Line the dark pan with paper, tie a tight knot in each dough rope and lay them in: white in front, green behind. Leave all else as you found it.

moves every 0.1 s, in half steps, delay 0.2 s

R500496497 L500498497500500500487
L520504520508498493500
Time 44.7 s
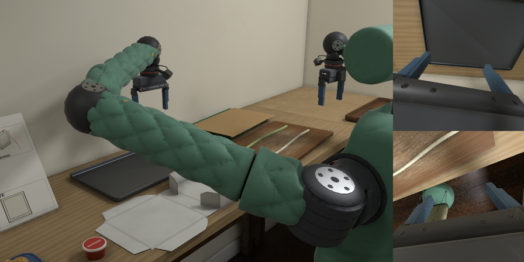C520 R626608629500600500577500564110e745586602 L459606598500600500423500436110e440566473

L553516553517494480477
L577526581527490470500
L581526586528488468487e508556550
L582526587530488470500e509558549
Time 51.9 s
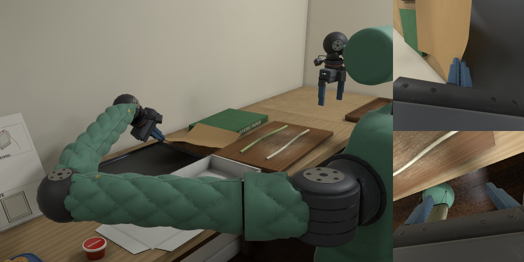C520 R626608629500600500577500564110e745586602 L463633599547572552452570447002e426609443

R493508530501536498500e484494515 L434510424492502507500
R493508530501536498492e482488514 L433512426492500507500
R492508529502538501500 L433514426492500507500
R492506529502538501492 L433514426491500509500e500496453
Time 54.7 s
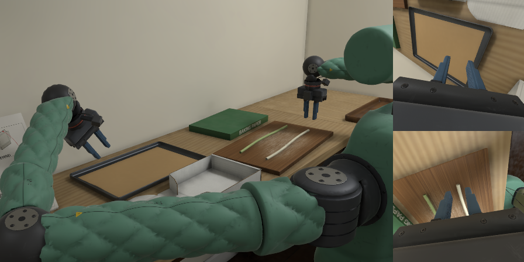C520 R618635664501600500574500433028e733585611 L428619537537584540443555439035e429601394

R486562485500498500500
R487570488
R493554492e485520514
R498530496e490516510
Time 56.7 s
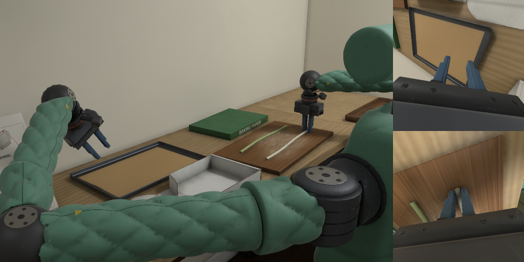C520 R615650662500600500575500433013e732589613 L428619537537584540443555439035e429600394

R501498498500500500497
hold
hold
hold
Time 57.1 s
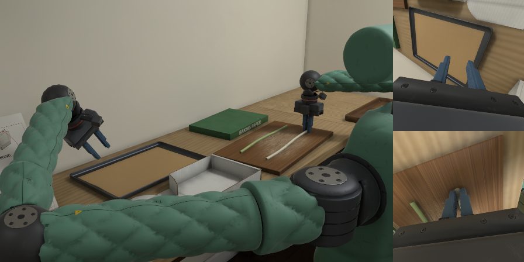C520 R615650662500600500575500433009e732589613 L428619537537584540443555439035e429600394

R500464483502502501500 L529496504493484500500
R499430467502506501500 L556498511488470499500
R498416444500514500500 L574496514484464498500
R497428426498520499500 L572496513485464497500
R494438409500524500500 L574498514486464495500
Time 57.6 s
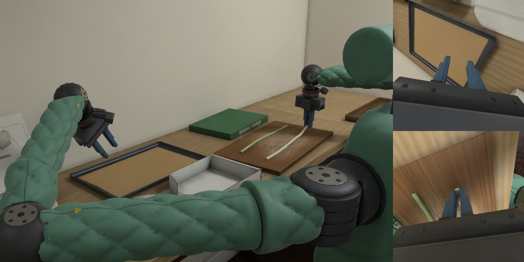C520 R615639656500600500571500430009e734588612 L437619539531586540455550426035e429599394

R493450401500528500500e505484494 L571500515486464495500
R485460392500530500500 L574498514486464492500e494482535
R477470392498528499500 L575496515487464491500
R466486391498524499500 L575498513487464491500
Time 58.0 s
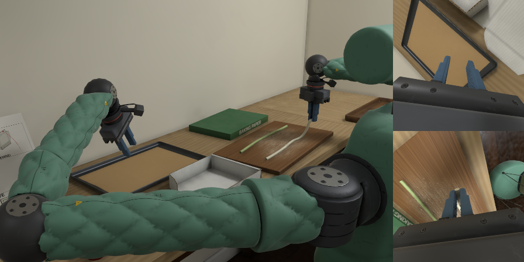C520 R613629637500600501557501418009e737586609 L452619543524589538478543413035e428596399

R457500397498520499500 L575498515487464491500
R448508398499516502500 L575498515488464489500
R444512404499512502500e443458530 L575498515489464487500e496482546
R437512414499502502500e428448534 L577496514489464487500
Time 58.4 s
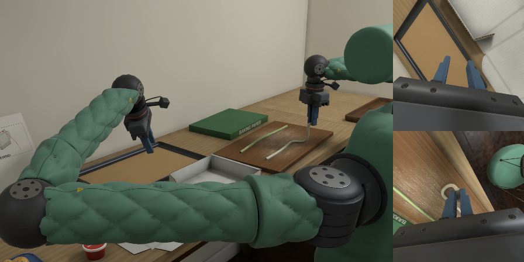C520 R605628615500600501544501410009e731582613 L467619547521591536505535407035e427593407

R428512425500490500500e412442540 L579494513491464486500
R419512438500478500500e401448544 L578496515492464484500
R413514449499468502500e388452542 L580498516493464485500
R422512465497464500500 L580498516493464485500
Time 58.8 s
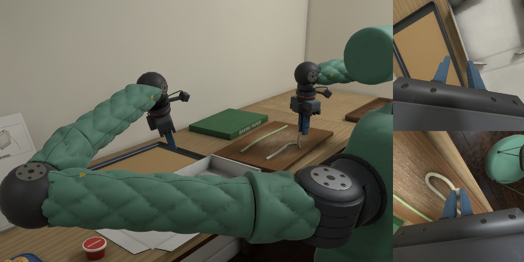C520 R591631600500600501548501412009e715571620 L483619550521591535532527409035e427588415

R429510478499462502500 L584494517495464484500
R438508490499460502500 L584494517497464483500
R447506498499460502500 L581494517499464484500
R454506506500462500500e441492516 L584494517499464484500e504482560
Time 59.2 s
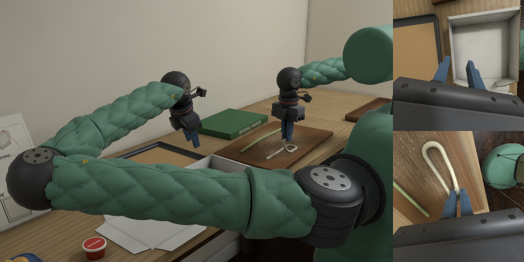C520 R576634595500600500570500428009e697565625 L500619555522591537557519420035e427585426

R459506512502462501500e448494514 L585494520500464483500e506480559
R463506517502460501500 L585496520501464481500e506484559
R468506524500460500500 L583496519503464482500e508488563
R475508531500462500500 L583496519505464484500e510486564
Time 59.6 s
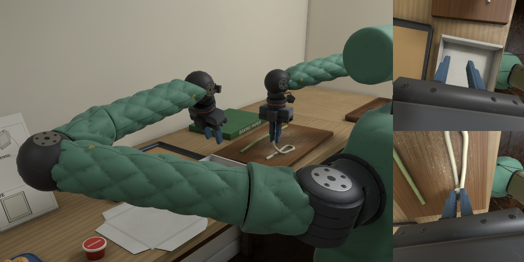C520 R567636597500600500587500451009e688564628 L517618559522588542577511438035e428581437

R481510536499464502500 L583494521506464485500e512486571
R492516541499472502500 L585494520506466485500e516488576
R504522545502482501500 L580494519508468486500e517488575
R519528539502502501500 L549496511507480490500e513492544
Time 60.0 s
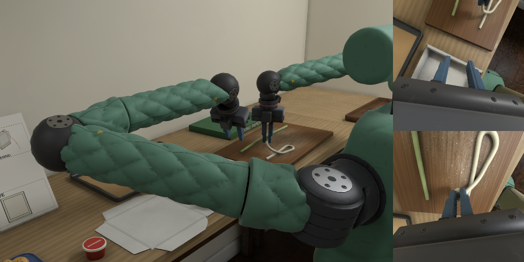C520 R562639605500600499597500474009e685566630 L534618564520584551592503460035e431576452

R529526528502518501500 L518496503504492495500e506504519
R531526522500530500500 L501496496e499508502
R529524518501534498500 Le499510502
R525520516501536498500 L498498496500500500500
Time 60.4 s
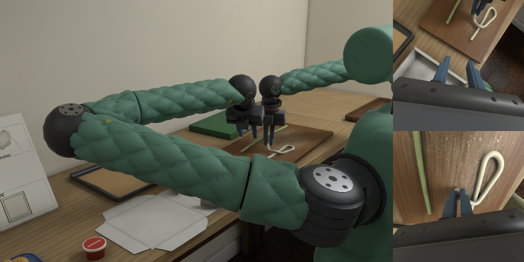C520 R567645613500600500594500466009e691571629 L541617566518582554595500469035e433574457

R522518514500534500510
R514510508500524500500
R506502502
hold
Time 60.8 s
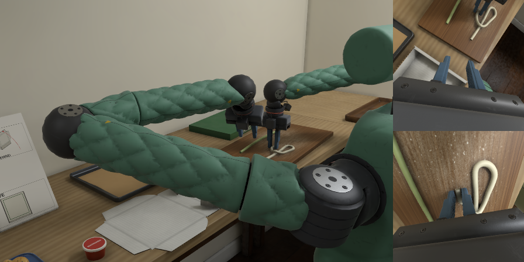C520 R572649616500600500584500446019e696574628 L540617566518582554595500469035e433574457

R500490497
R507464498500502500500
R517434497500504500500e514482491
R540426499502510501500e536484482 L502496497
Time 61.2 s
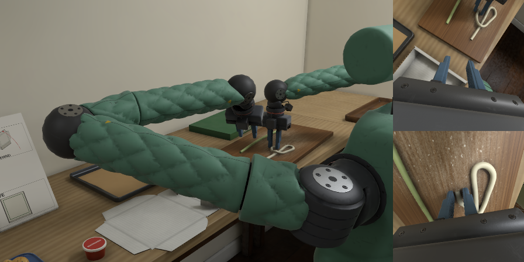C520 R572647616500600500583500444019e697573628 L540618566518582554595500469035e433574457

R556436501500514500500
R543464499500512500500
R518484499
R500496497
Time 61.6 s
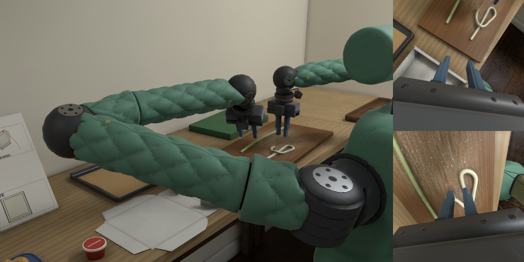C520 R581635616499600500579500438019e707572624 L541617565518582554595500468035e433574457

hold
hold
hold
hold
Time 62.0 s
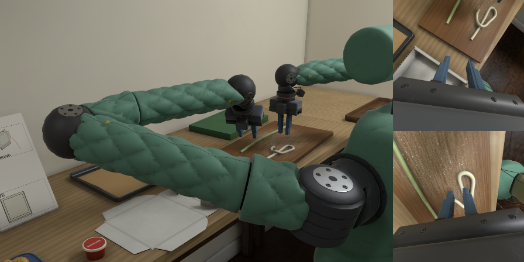C520 R581635617500600500578500438019e707572624 L540618566518582554595500469035e432574457

R502494494 L502496497
hold
hold
R500496497 L500498497
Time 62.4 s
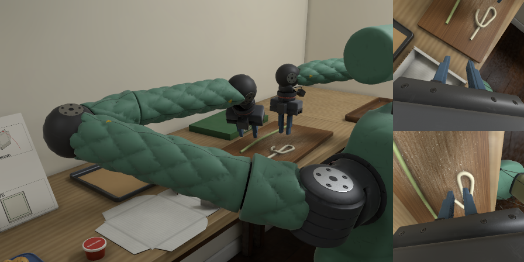C520 R581634616500600500578500438019e707572624 L541617566518582554595500468035e433574457

hold
R499502494
R495522486500496500500
R493544480500492500500
R492552477500492500500
R494550481500494500500e479510512
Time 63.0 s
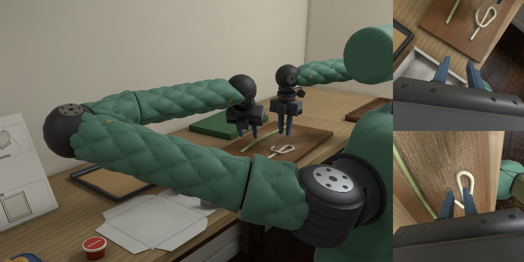C520 R581638615500600500579500439019e706573625 L541617566518582554595500469035e433574457

R497540488500496500500
R498532493
R500516497
R500502497
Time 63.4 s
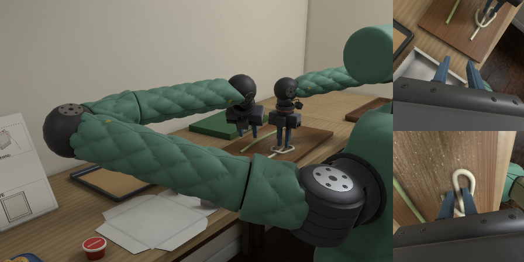C520 R580648612500600500582500442019e704575626 L541617566518582554595500469035e433574457

hold
R500496497500500500497
R500496497
hold
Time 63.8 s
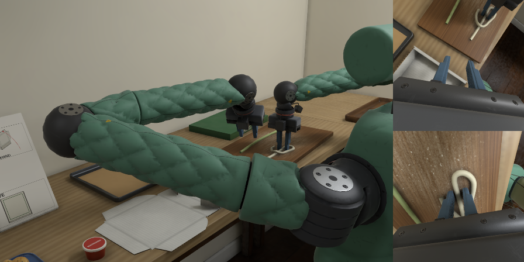C520 R580649612500600500582500442019e704576626 L541617566518582554595500469035e433574457

R500496497500500500497
hold
R500496497502500501497
hold
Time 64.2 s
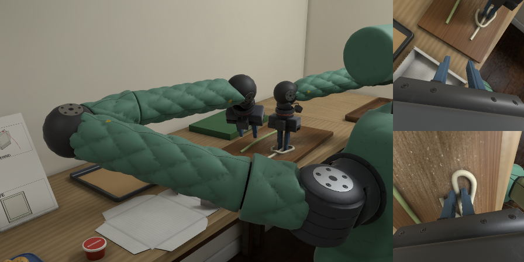C520 R580649612500600500582500442013e704576626 L541617566518582554595500469035e433574457

R500498497500500500497
R500498497
hold
hold
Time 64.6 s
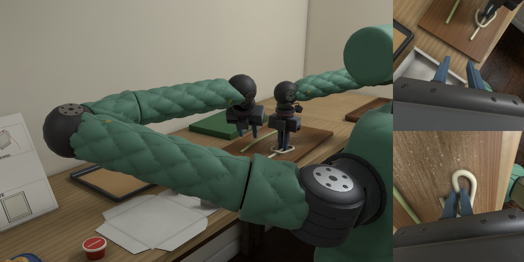C520 R580649612500600500582500442009e704576626 L541617566518582554595500469035e433574457

hold
R500472497
R496450499
R480452510500502500500e478476503
R467470521
R454484529501504498500 L500498497
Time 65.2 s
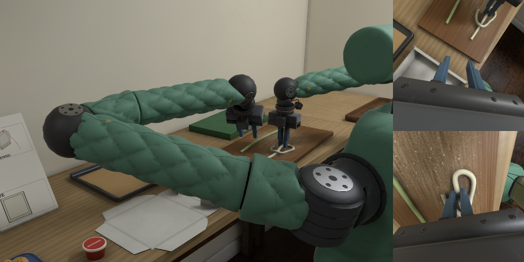C520 R579643612500600500582500442009e703573626 L541617566518582554595500469035e433574457

R452492532501506498500
R452498532500506500500
R453500530e447492515
R463512523502504501500e453496513
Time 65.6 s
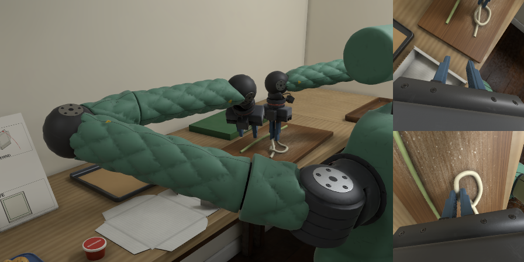C520 R570641619501600500580499440009e694570628 L541617566518582554595500469035e433574458

R475524514e465504511
R489534505
R497534500500500500510 L503498500
R501520498 L515510516
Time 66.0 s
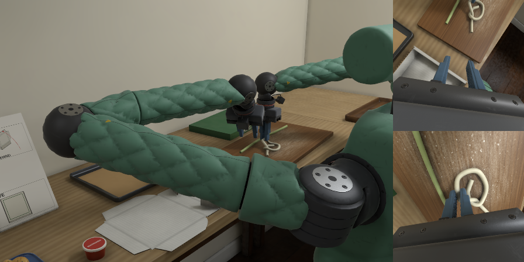C520 R563645623500600500578500438009e688570630 L541617566518582554595500468035e433574458

R501500498 L528524533
R502468497498504503500 L535532543
R508444496495510506500 L535534543e519516569
R519442494490518510500 L538532540
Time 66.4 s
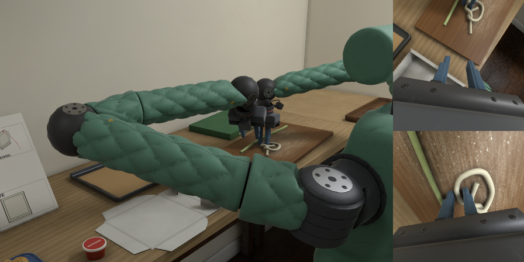C520 R563648624500600500578499438019e688572630 L544621570518582554595500468035e435576467

R531460491484526515500 L536528539
R536472492481532519500 L537530542
R535476493483532520500 L535532543
R532476494485532521500e569528476 L534532542e525522560
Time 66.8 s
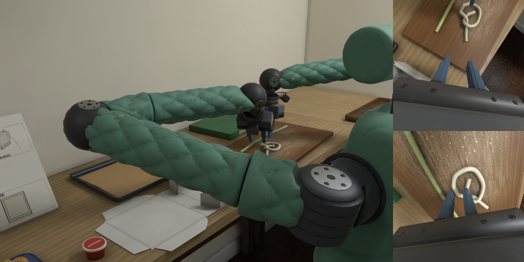C520 R568639623491599492568500427019e701574627 L552628580518582554595500469035e439578480

R529478494486530519500 L532530538e526520556
R519484494492520514500 L522516524
hold
R498496496
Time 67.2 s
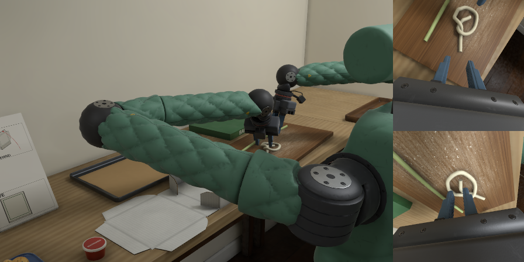C520 R574635622475596485551500414019e715579622 L559635589518582554595500469035e444581491

hold
L500498497
hold
R501498498 L501498498
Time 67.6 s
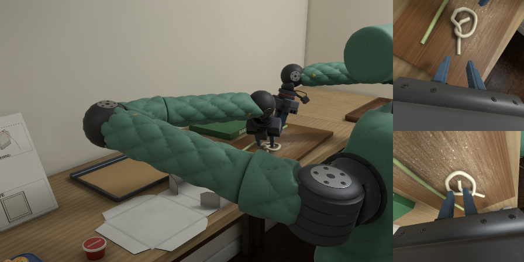C520 R574634622473595485550500413019e715579622 L559635589518582554595500469035e444581491

R501498498
L498498499
hold
hold
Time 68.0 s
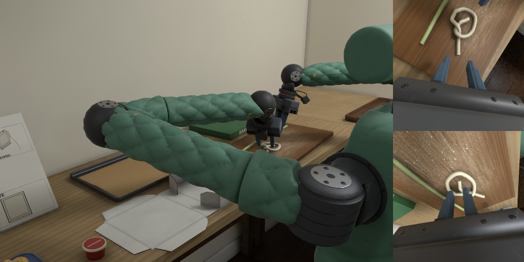C520 R575635623473595485549500413019e715580622 L559635589518582554595500468035e444582491

hold
R487518488500508500500 L509514519500490500497
R474540481500514500500 L515532541500482500500
R471550479500516500500 L518544550502480501497
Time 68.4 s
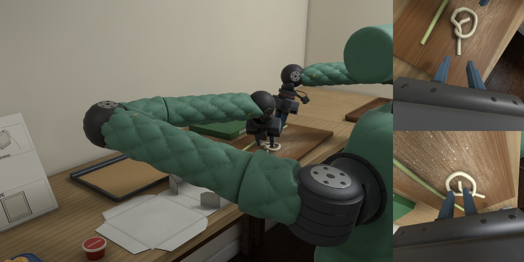C520 R574636622473595486548500412019e715580622 L560636591517582555596500471032e445582493

R476546482499514502500 L516542546502482501500e533526556
R488538486500510500500 L511538525502488501500e522524538
R496530492500504500500 L504532508e510524520
R499516494 L500518497
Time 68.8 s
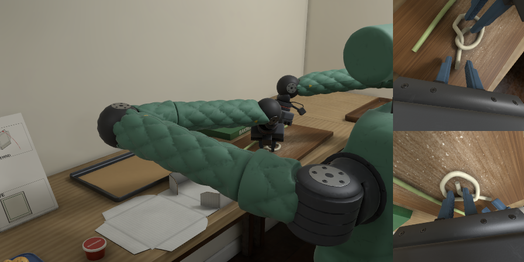C520 R569646619472595488539500408019e710581625 L563646600510582556598500483029e451587503

hold
hold
R500498497500500500497 L500498497500500500497
hold
R500496497
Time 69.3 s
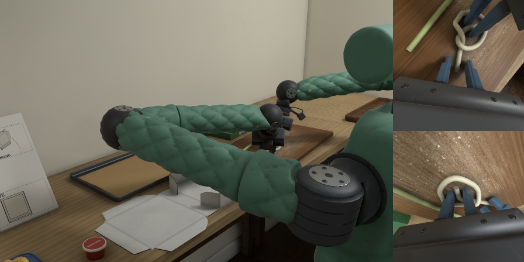C520 R569649619472595488539500408019e710582625 L563648600509582557599500483029e451588504

R500496497500500500497 L500498497500500500497
hold
R500496497500500500497 L500498497500500500497
hold
